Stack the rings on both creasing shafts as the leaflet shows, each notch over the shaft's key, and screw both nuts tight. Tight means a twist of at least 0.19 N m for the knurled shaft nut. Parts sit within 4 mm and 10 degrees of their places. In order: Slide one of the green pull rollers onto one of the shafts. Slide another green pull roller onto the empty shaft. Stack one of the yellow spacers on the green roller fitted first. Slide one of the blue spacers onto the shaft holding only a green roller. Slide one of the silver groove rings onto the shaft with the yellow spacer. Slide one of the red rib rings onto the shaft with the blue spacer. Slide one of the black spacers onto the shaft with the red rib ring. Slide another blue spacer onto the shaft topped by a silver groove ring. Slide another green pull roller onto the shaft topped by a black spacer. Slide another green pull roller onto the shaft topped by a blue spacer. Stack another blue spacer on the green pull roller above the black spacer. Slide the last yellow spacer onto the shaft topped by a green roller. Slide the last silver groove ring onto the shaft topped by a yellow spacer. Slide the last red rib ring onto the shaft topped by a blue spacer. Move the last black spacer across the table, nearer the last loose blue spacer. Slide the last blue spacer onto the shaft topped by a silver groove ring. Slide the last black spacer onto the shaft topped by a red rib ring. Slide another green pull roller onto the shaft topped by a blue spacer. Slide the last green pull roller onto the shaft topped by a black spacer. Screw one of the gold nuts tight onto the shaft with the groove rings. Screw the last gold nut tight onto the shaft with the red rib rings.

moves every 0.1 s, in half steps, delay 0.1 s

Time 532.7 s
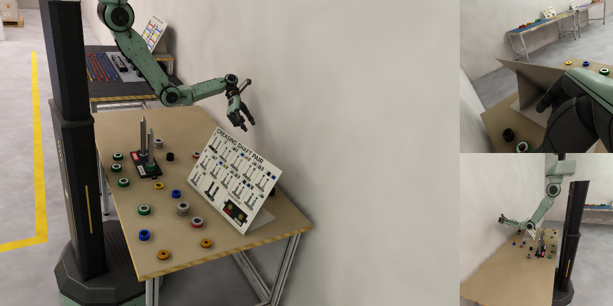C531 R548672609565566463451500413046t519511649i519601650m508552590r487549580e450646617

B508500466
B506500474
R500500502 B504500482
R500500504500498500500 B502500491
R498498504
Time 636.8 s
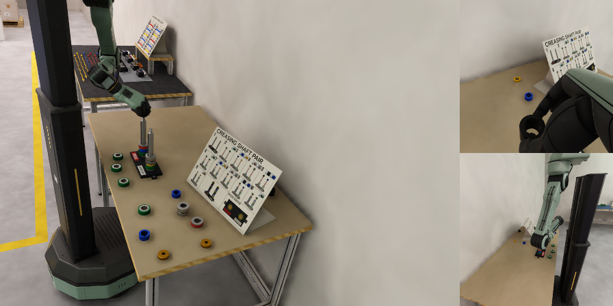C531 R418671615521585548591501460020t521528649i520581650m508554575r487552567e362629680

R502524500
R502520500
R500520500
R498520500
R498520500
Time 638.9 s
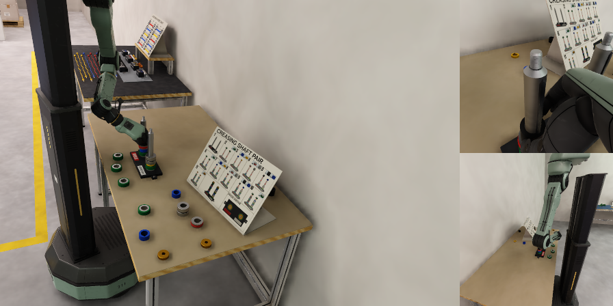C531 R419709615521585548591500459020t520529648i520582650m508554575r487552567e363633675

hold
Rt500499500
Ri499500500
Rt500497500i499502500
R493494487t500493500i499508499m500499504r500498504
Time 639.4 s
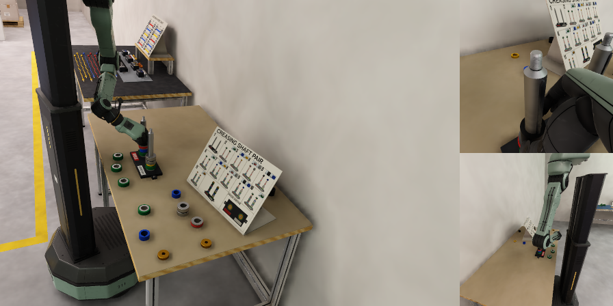C531 R419709615521585548591500459024t519526648i520584651m508554575r487552567e363633675

R485486468498502500500t500490500i500511499m500498508r500497507
R481472450498514502500t500491500i500510499m500498509r500497508
R479458435496530504500t500496500i500505500m500500508r500499507
R479452431491544507500m500500506r500499505
R482452438491552509500
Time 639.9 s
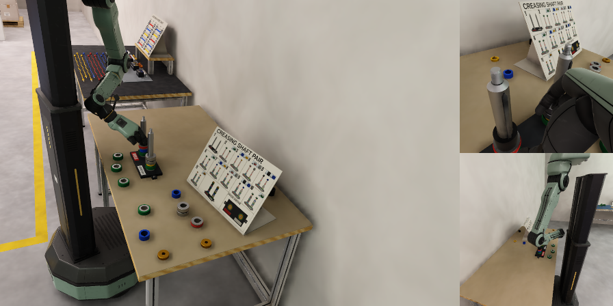C531 R414701600529588539580500440039t519516648i519596650m508552587r487549578e378632676

R486456446491554509500m500500502r500500502
R491460453491552509500
R494464457493546509500
R496472463495536508500
R497476470495530508500
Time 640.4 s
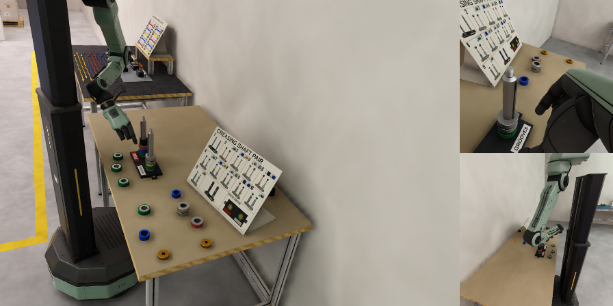C531 R411691586534592520547501412038t519516648i519596650m508552589r487549579e370626685

R501478476495528508500
R502480478495524506500
R502482478496522504500
R502484478495520506500
R504484478497520506500
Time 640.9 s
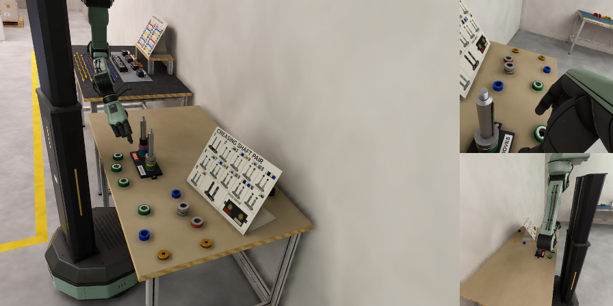C531 R412686580533594510525501403038t519516648i519596650m508552589r487549579e344625680

R506482477497522506500
R506482477497522506500
R509480473497524506500
R513478469497528506500
R518476464499530508500
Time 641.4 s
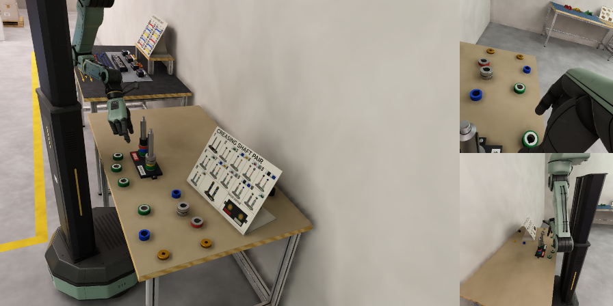C531 R413680572530595501502501400038t519516648i519596650m508552589r487549579e329630661

R529472455499534510500
R537468452499538510500
R547470453501534508500
R559474454501528506500
R567476453501524506500
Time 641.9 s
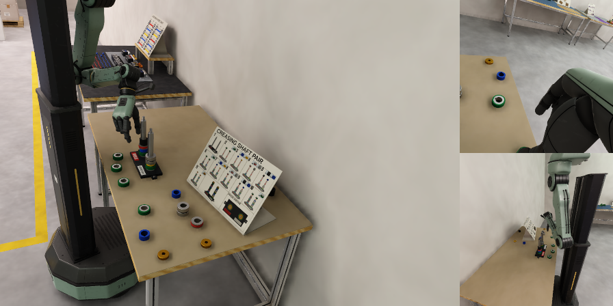C531 R424673559523597493471500404038t519516648i519596650m508552589r487549579e345644636

R583480456500518504500
R604486463500512500500
R617500480498506496500
R619512500497500492500
R612524528495498489500
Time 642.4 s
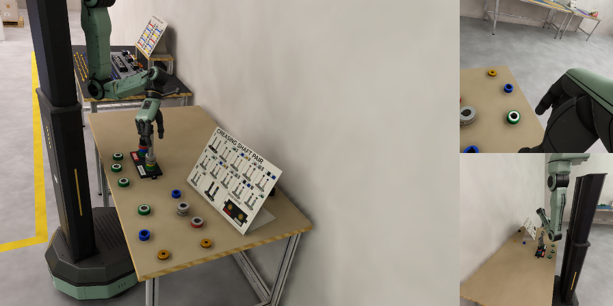C531 R452671552524597490461500408038t519516648i519596650m508552589r487549579e373649619

R601534553495498487500
R585542571495502487500
R574548584495504485500
R563554593495506485500
R552556600497510488500
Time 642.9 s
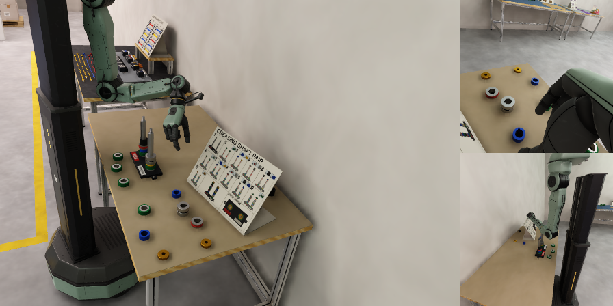C531 R476683571534593483458499409038t519516648i519596650m508552589r487549579e382649619

R541556605497512488500
R535556608497512490500
R529556610497514490500
R525558611497516490500
R517554602497516492500
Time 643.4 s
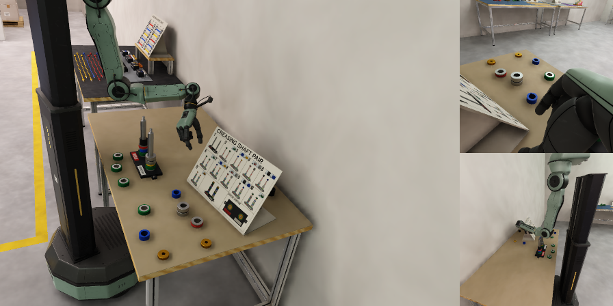C531 R486698600540588473445499416038t519516648i519596650m508552589r487549579e393647624

R513544590499514494500
R509534569500510496500
R503524547500508498500
R499514524
R499506508
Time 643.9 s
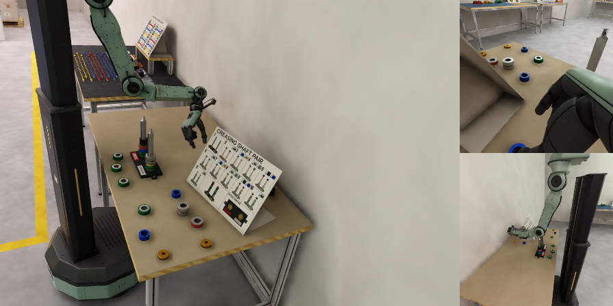C531 R488705617541585466437499422038t519516648i519596650m508552589r487549579e403644631

hold
hold
hold
R500508500e498508500
R500522500e500522500
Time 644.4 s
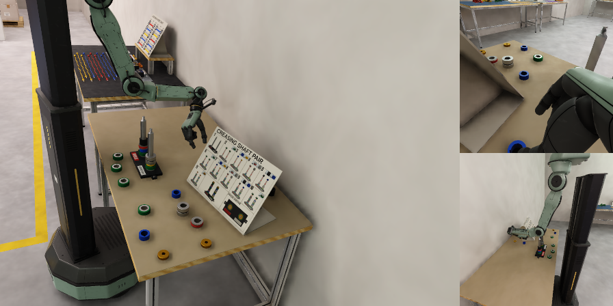C531 R488706617541585467438500422038t519516648i519596650m508552589r487549579e402645631

R500536500e500536500
R500544500e500542500
R500546500e500542500
R500540500e500540500
R500526502e498534500
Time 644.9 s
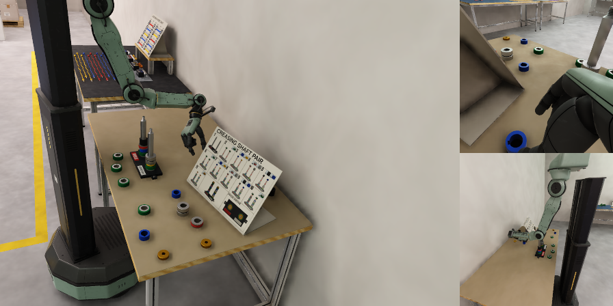C531 R488718617540585467437500422038t519516648i519596650m508552589r487549579e403655631

hold
hold
hold
hold
R509518493t500501500i500499500
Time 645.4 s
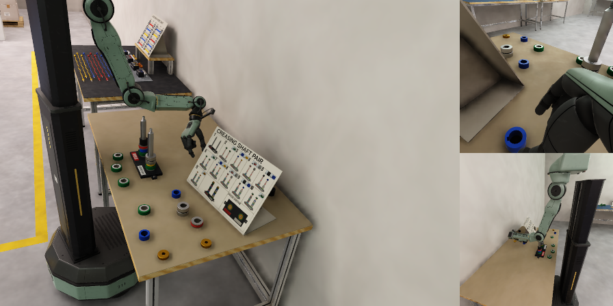C531 R488719617540585467438500422038t519516648i519596650m508552589r487549579e402658631

R518536484t500504500i500496500
R524544482500500498500t500505500i500495500
R524544482i500495500
R518536486t500504500i500495500
R509524491t500503500i500495500
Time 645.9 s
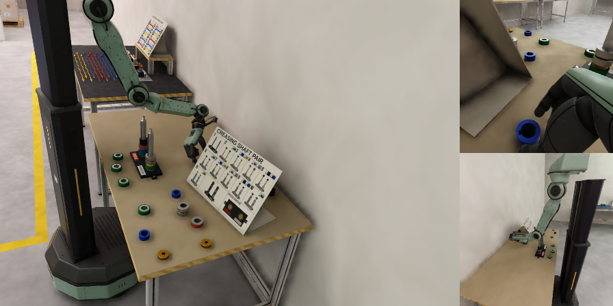C531 R494730612541585467437500422030t519521648i519590650m508552589r487549579e410655632

R504510496t500503500i500495500
Rt500503500i500496500
R500500500t500504500i500496500
Rt500504500i500496500
Rt500504500i500496500
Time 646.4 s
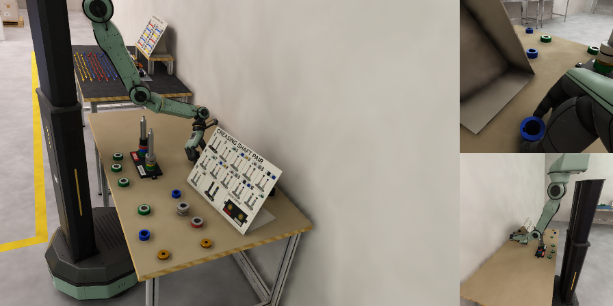C531 R494731612541585467437500422022t519526649i520584650m508552589r487549579e411655632

Rt500504500i501495500
Rt500503499i500497499
Rt501510498i502490498m500500497r500500498
R500496500t501517496i502484495m500500496r500500496
R500476502500498500500t502518496i503482495
R502454504500492500500t501519496i502482495m500500496r500500497
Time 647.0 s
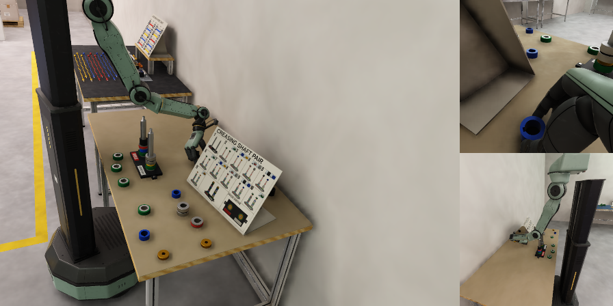C531 R494730612541585467438500422019t520528648i520581649m508552586r487549577e409655632

R503444510502476502500m500500496r500500497
R504446517502462502500t502519496m500500496r500500497
R508450523500450502500m500500496r500501497
R509456527500442502500m500500496r500501497
R511460527500438502500
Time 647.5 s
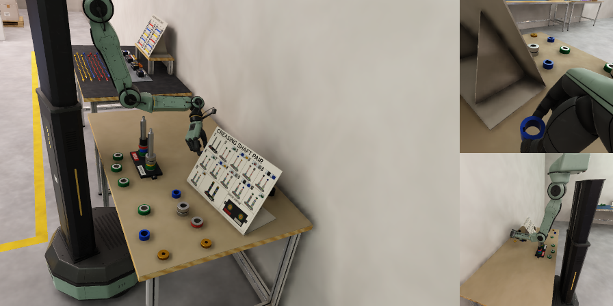C531 R496716617547587483466501406019t520529648i520581649m508552580r487549572e393660627

R513464528500438502500m500501497r500501497
R513466530500438500500
R513466530500438500500
R513466530498438500500m500501499r500501498
R513466530500438500500
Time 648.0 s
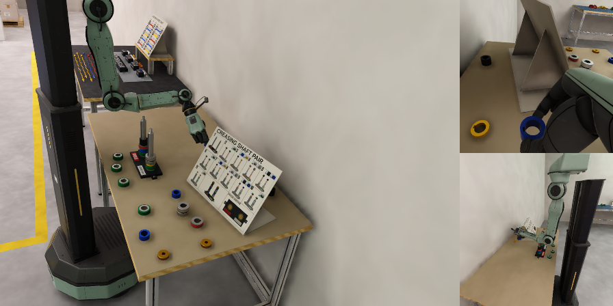C531 R499706626546588512524500403019t520529649i520581649m508553576r487551568e379662622

R515466530500440498500
R515468528500442498500
R513470528500444498500
R513468528502446498500
R515468528502446498500
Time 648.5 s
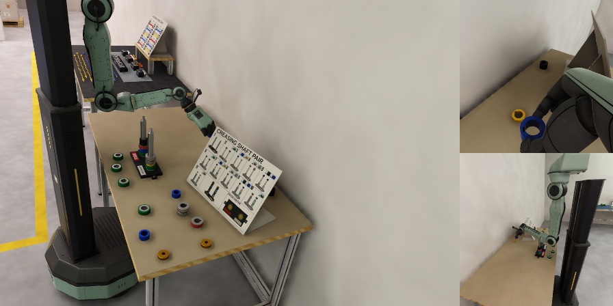C531 R502697635533588534572500430019t520529649i520581649m508554576r487551567e375663620

R515468528502446498500
R515468530504446498500
R517464532504444498500
R517462534504440498500
R519462534504438500500
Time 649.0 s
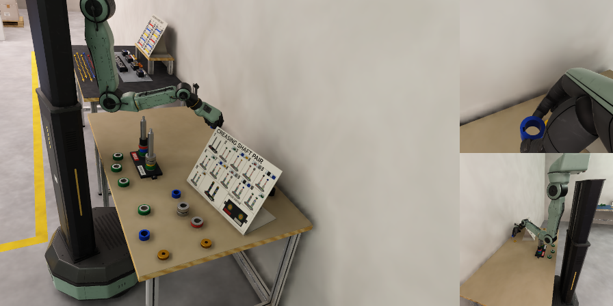C531 R506688644513587548597499476019t520529649i520581649m508554576r487551567e387662619

R519462534504438500500
R516462536506438501500
R516464536504438502500
R516464536502438502500
R516464538502438502500
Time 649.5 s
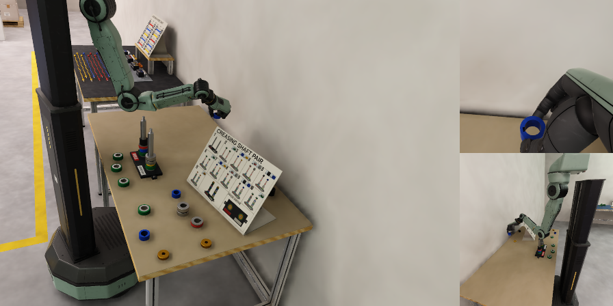C531 R509678654483586548594500534019t520529649i520581649m508554576r487551567e412655617

R514466538502438502500
R512466537502438502500
R510470535502446500500
R509474529500454500500
R506482521500466500500
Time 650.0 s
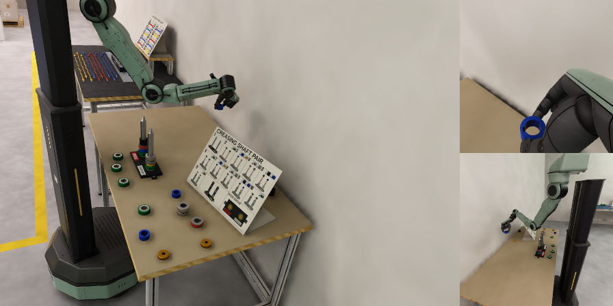C531 R511670664459585533562499578019t520529649i520581649m508554576r487551567e436640619

R505488515500478500500
R501494508
R500496502500498500500
hold
hold
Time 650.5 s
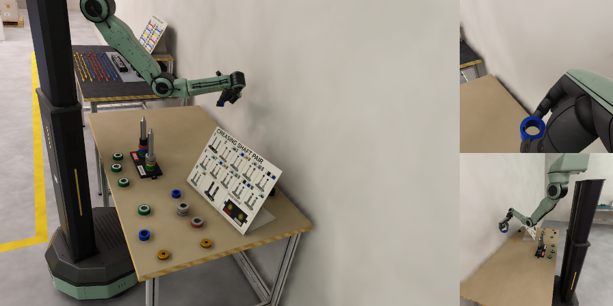C531 R511667666455585526550500586019t520529649i520581649m508554576r487551567e441636621

hold
B499500503
B498500509
B497500517
B496500524
R498500504 B494500530
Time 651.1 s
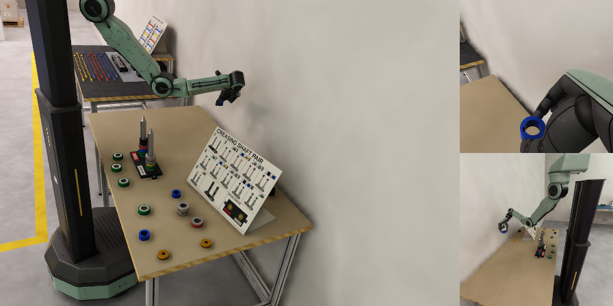C531 R509667671454585525547500588019t520529649i520581649m508554576r487551567e439636624

B492500535
B491500541
B491500546
B490500551
R500500502 B489499555
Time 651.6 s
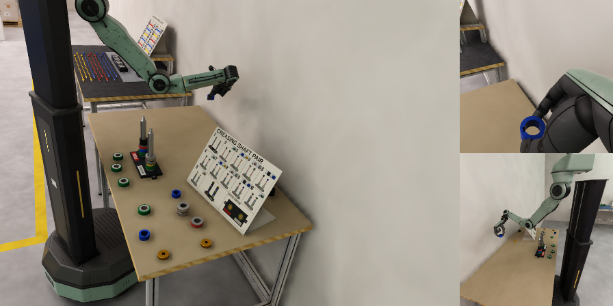C531 R493668690451585518533500594019t520529649i520581649m508554576r487551567e432636634

B488499559
B487499562
B487499564
B487499566
B486499567
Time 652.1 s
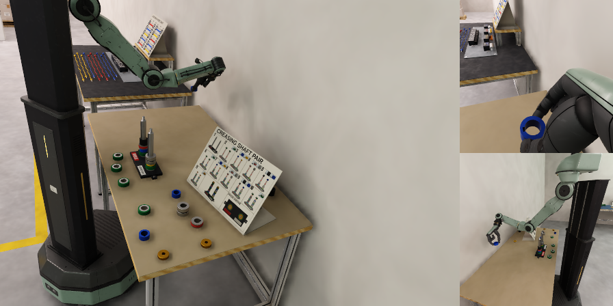C531 R465668715448585506510500599019t520529649i520581649m508554576r487551567e418636646

B486499567
B486499567
R498498500 B487499567
B487499565
R500500500 B487499562
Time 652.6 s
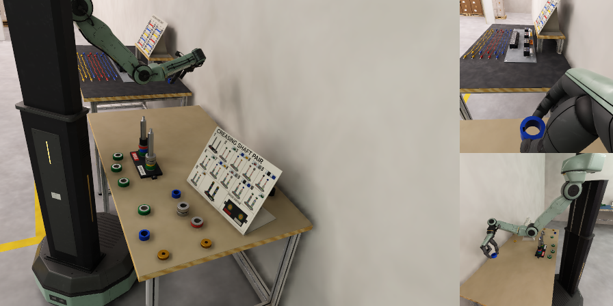C531 R428667734449585492484500599019t520529649i520581649m508554576r487551567e401637655

B487499559
B489499556
B490499552
B490499548
B491499543
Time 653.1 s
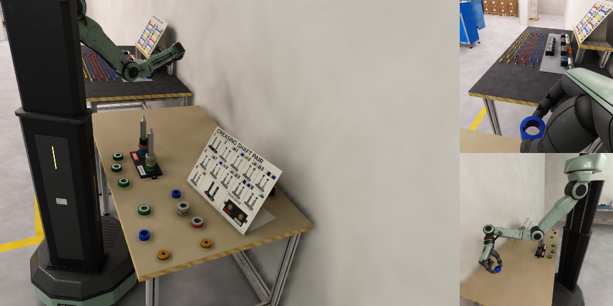C531 R394668742452585481463500593019t520529649i520581649m508554576r487551567e385637659

B493499537
R502500498 B494500530
B495500525
R502500500 B496500519
B497500513
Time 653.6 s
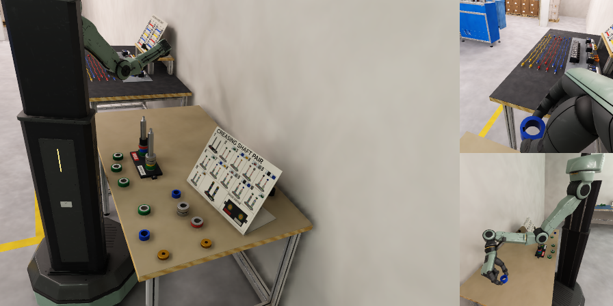C531 R375668743454585475452500588019t520529649i520581649m508554576r487551567e377637659

R502498500
B497500499
R502500500 B491500493
B484500486
B476500479
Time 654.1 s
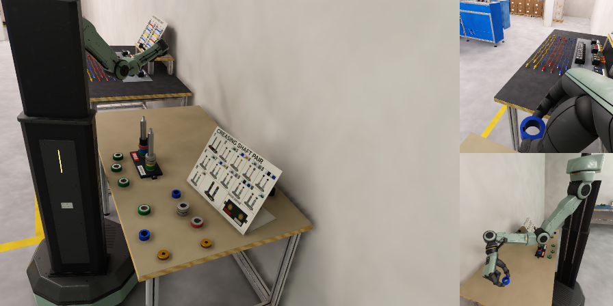C531 R375668741454585475451500587019t520529649i520581649m508554576r487551567e379636655

R503496494 B469501473
B463501468
B457501465
B451502462
R500498496 B447502457
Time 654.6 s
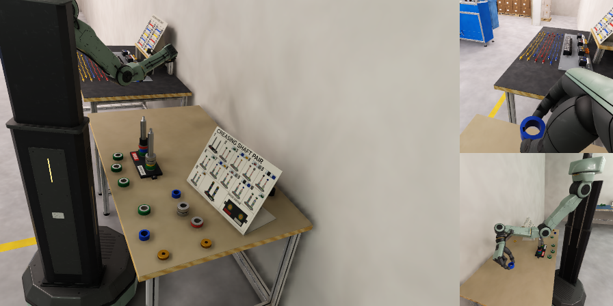C531 R395668716452585480462500592019t520529649i520581649m508554576r487551567e390636629

B444502456
B441502453
B439503451
B438503450
B438503452
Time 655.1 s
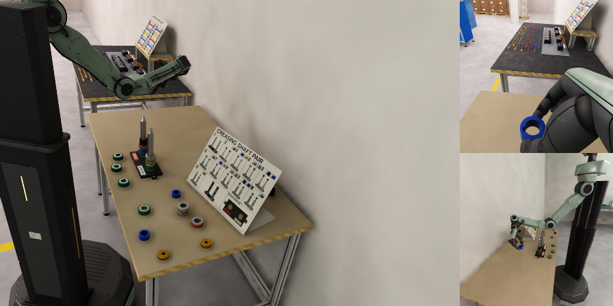C531 R422668672449585489479500598019t520529649i520581649m508554576r487551567e400636587

B439503452
B441503453
B443503456
B447502460
B452502464
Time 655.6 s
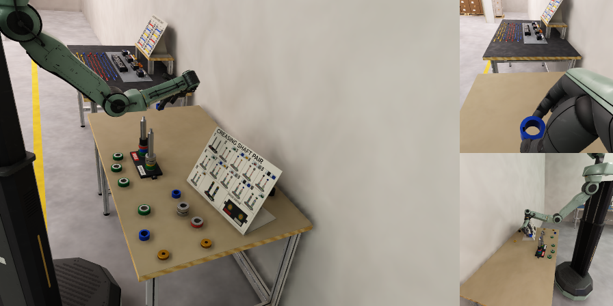C531 R439668624448585499497499600019t520529649i520581649m508554576r487551567e403636545

R498500504 B457502466
B463501471
B469501477
B476501481
B483501487
